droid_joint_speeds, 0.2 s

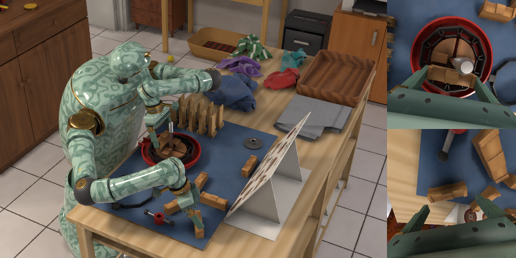R joints 98 54 -56 88 -130 105 141, 672 -319 75, 34 25 -91, -58 81 0, 110. L joints 122 1 -75 122 -135 134 72, 376 -34 101, 26 0 -97, 0 -100 0, 99. Torso joints 117. Base. Camera 1235 -1454 1297, -37 73 -57, 89 46 1

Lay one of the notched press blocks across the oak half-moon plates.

[0.00, 0.00, 0.00, 0.00, 0.00, 0.00, 0.00, 0.00, -0.04, 0.02, -0.05, 0.00, -0.03, -0.04, -0.01, 0.19, 0.000, 0.000, 0.000, 0.00]
